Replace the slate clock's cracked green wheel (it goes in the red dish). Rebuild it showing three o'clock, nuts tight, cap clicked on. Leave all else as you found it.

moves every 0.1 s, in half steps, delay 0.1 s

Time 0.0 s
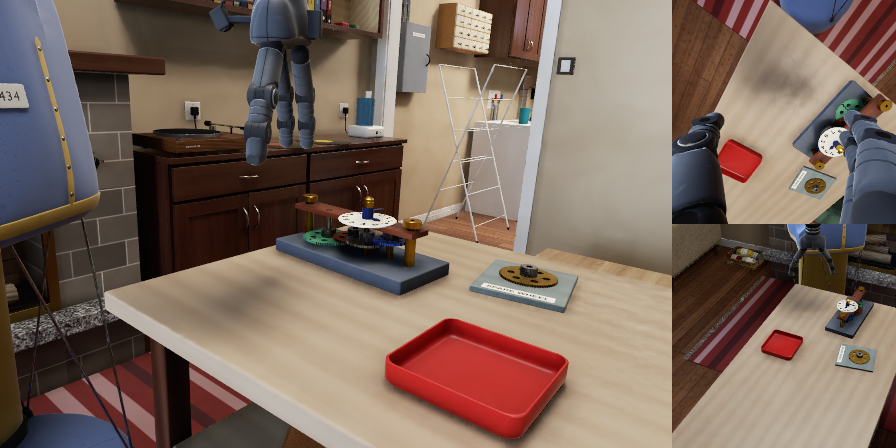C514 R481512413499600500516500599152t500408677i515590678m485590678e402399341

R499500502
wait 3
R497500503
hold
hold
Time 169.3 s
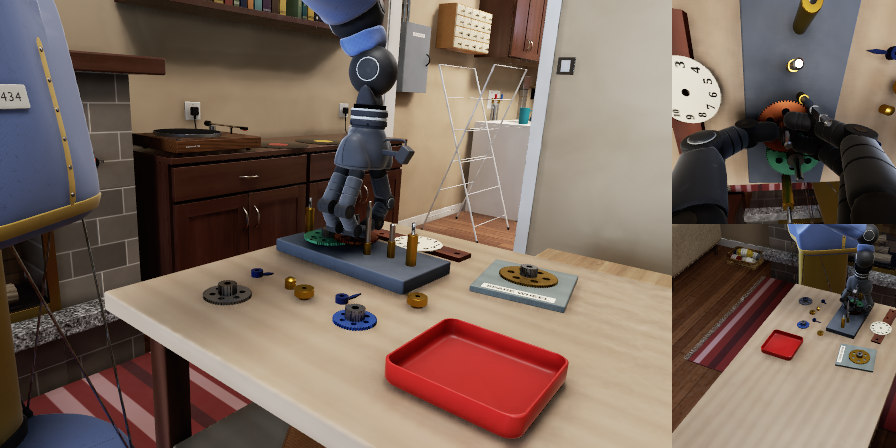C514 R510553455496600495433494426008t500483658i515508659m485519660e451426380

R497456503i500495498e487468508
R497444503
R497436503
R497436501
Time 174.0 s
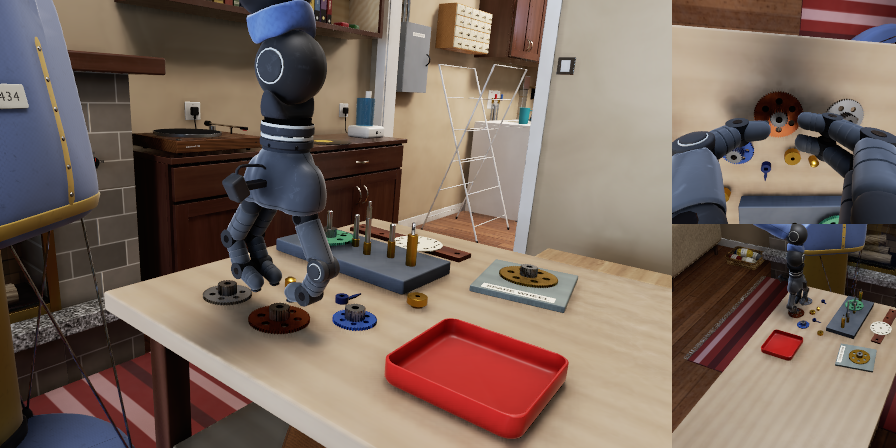C514 R483556396495600505424493564030t500473659i515525660m485525660e412436323

R519460590498440499500e549452571
R520468594498438499500e550458573
R519474596501436498500e548462574
R518482598500434500500e548466579
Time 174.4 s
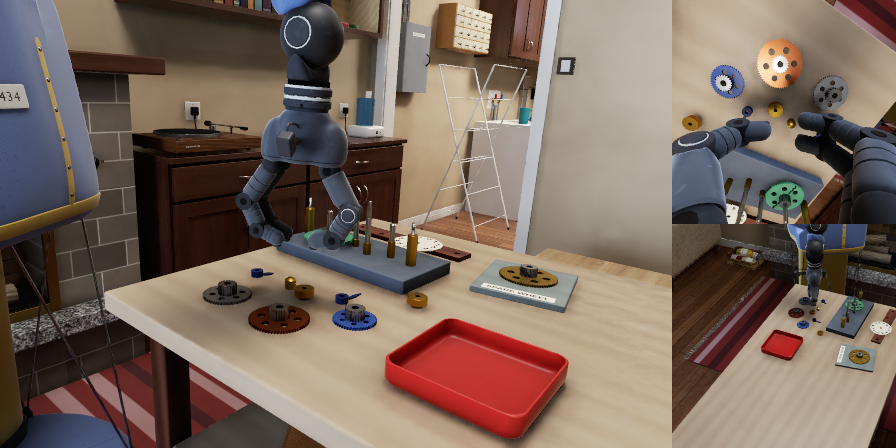C514 R488545416495600501403495523029t500473659i515525660m485525660e423425339

R521486597500434500500e549470583
R522490599500434500500e546474584
R520492600500434500500e545476588
R520500598500434500500e542480591
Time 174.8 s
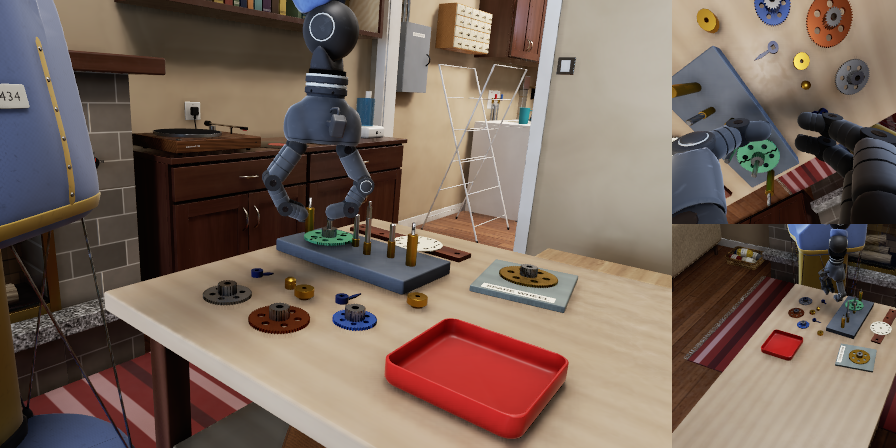C514 R493542437495600498404494471029t500473658i515525660m485525660e435418358

R520506594500436500500e538484590
R516514576500450500500
R509522552500466500500
R504528525500482500500
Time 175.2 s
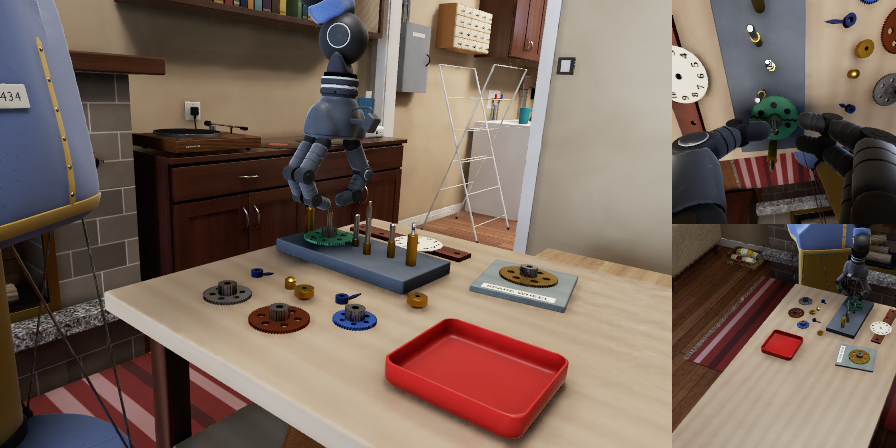C514 R498543457495600495427493431029t500473658i515525660m485525660e444415378

R499528508
R499518502
hold
hold
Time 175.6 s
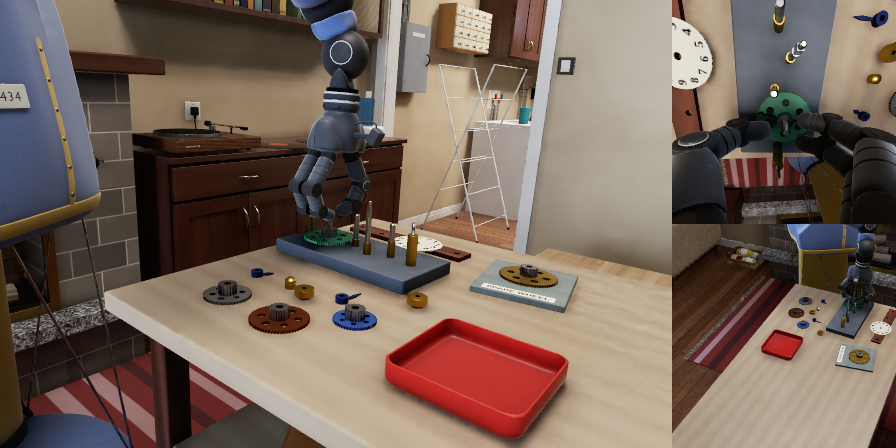C514 R499548460495600494433493426029t500473658i515525660m485525660e447418381

hold
R497510501
R496522501
R497528501
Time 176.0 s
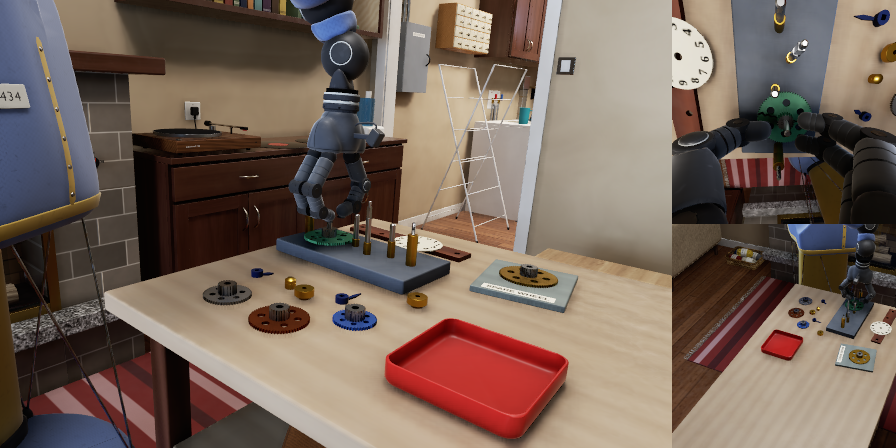C514 R499549460496600495433493426029t500473658i515525660m485525660e447418381

R499530502
R497524501
R497516501
hold
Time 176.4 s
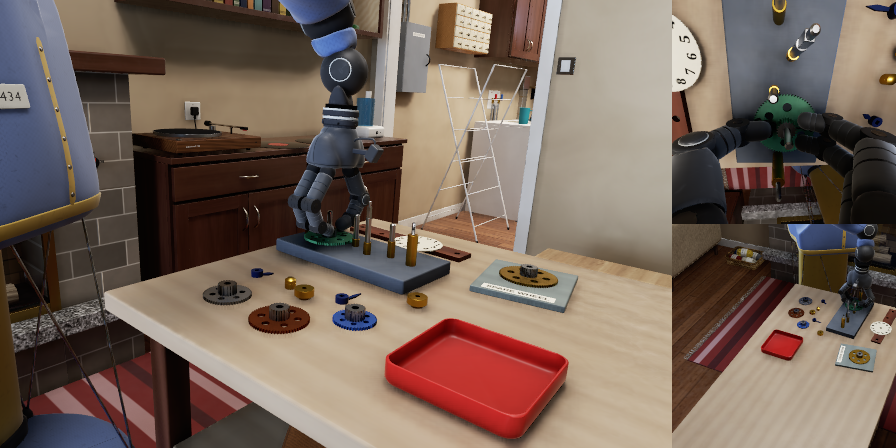C514 R499555460495600495433493426029t500473658i515525660m485525660e449422381

hold
hold
hold
Rt500504500i500495500m500495500
hold
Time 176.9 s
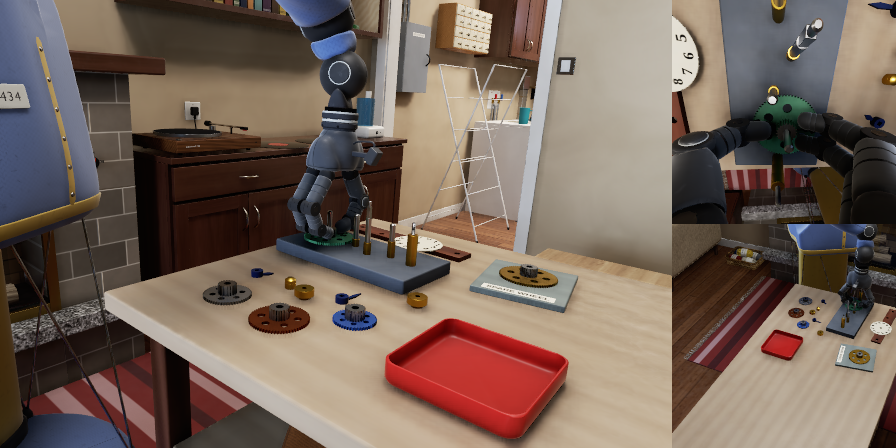C514 R498555460495600495433493426029t500474658i515525660m485525660e450422381

Rt500504500i500495500m500495500
Rt500503500i500495500m500495500
Rt500503500i500495500m500495500
Rt500503500i500495500m500499500
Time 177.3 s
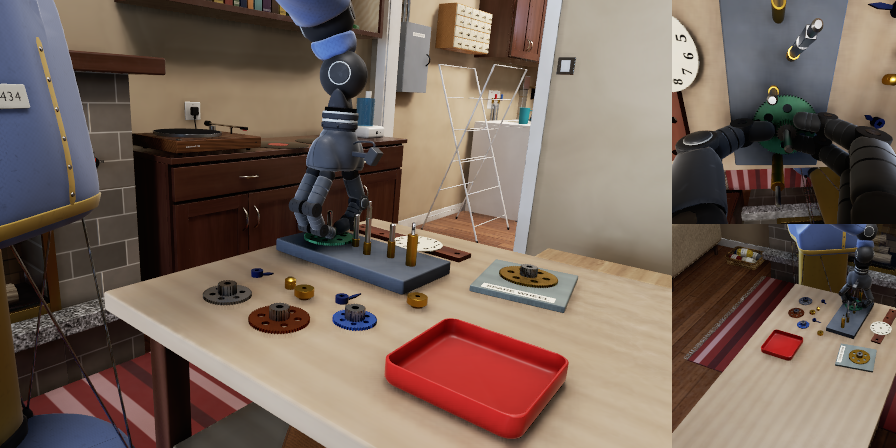C514 R498555460495600495433493426019t500478659i515519660m485519660e450422381

Rt500504500i500495500
Rt500499500i500495500m500501499
Rt500500499i500499500m500497499
Rt500503498i500498498m500494498
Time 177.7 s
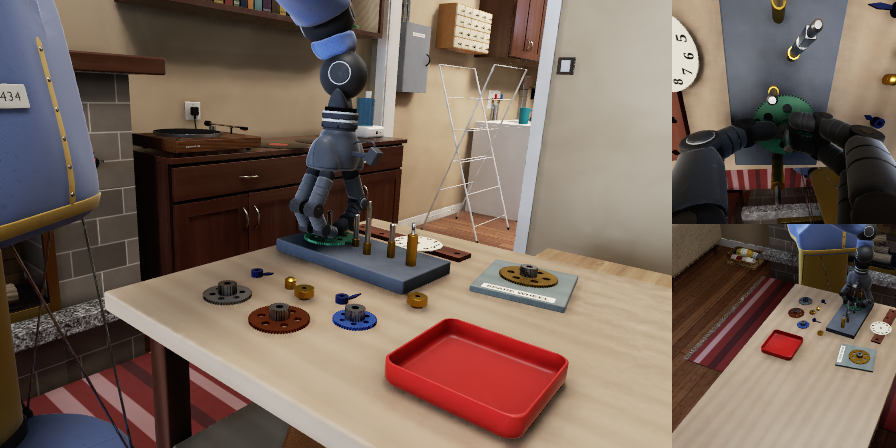C514 R499555460496600495433493426013t500480659i515514660m485518661e450422381

Rm500495498
hold
R499496504t500504498i500498499
R499490502t500505498m500495498
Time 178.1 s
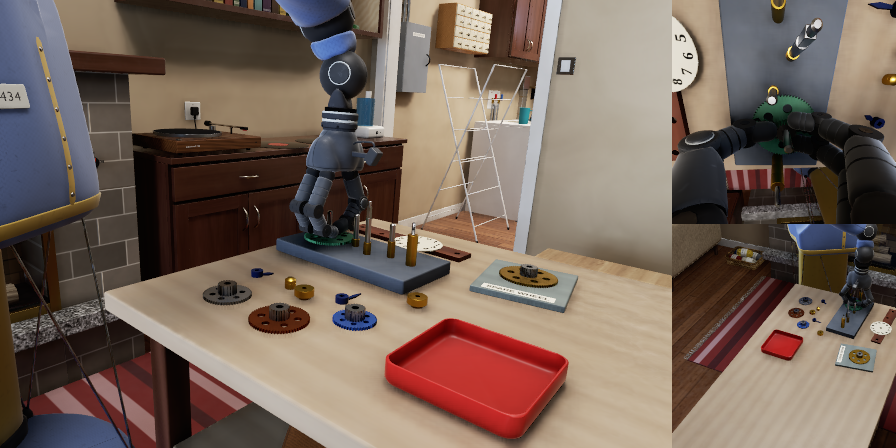C514 R498556460495600495433493426012t500481658i515513659m485517660e450422381

R499476502i500497499
R497460503t500505497m500494497e483470500
R497448503t500506496i500496498m500493496e478462501
R499438502t500505497i500497499m500494497e478462501
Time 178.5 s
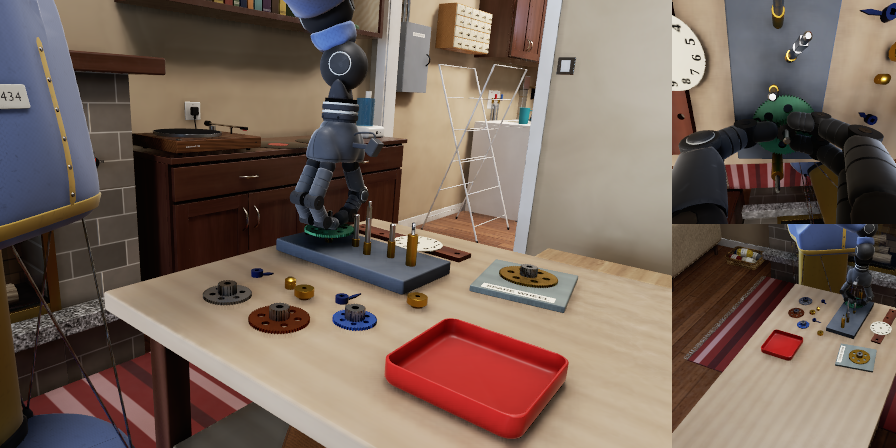C514 R498551460496600495433493426011t500482658i515513659m485517660e448419381

R500438500i500497498m500493496e477464498
R501442496t500506497e478468496
R507454479500504500500t500508497i500495498m500491496e479476488
R518466455500512500500e478486473
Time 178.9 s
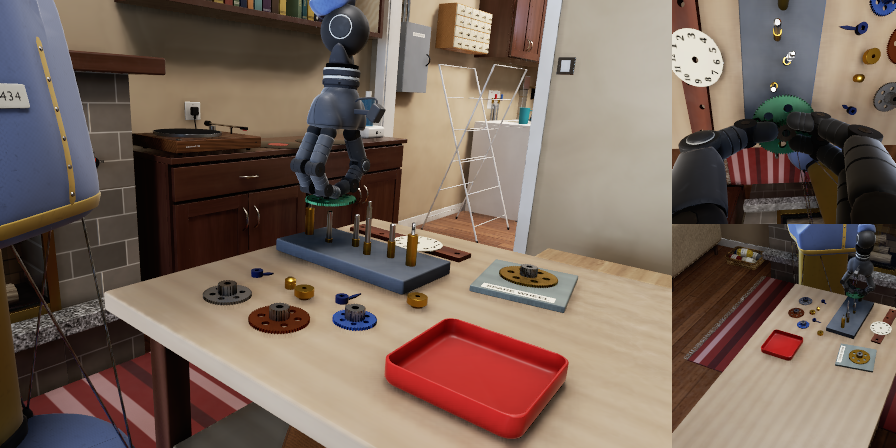C514 R499537460496600495433493426010t500482658i515512659m485517660e443411381

R527478431500516500500e477496462
R535490413500520500500e480504455
R538500405500522500500e483510453
R538508405500522500500e486514457
